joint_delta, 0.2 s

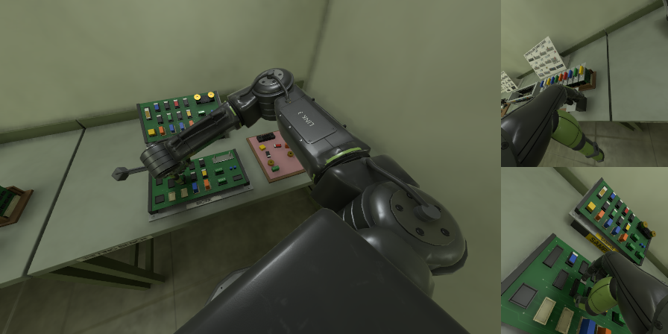R joints 94 19 -109 103 52 -83 108, 508 -51 47, 2 -3 -100, 96 -29 3, 17, tips 15 24 124, 16 66 125, 7 45 63, -10 42 56, -22 42 51. L joints 67 73 -33 116 71 -99 43, 438 381 261, -1 -1 -100, -98 -20 1, 96, tips 15 12 123, 21 -106 124, 4 -106 125, -13 -107 122, -28 -104 102. Torso joints 369. Base. Head -36 51. Camera 84 -42 521, 51 -38 -77, -59 -80 0

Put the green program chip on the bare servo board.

R494499497499490505505485t501510498i501491498m500500500r500500500l500500500 L500500501500500501500500 B500500500
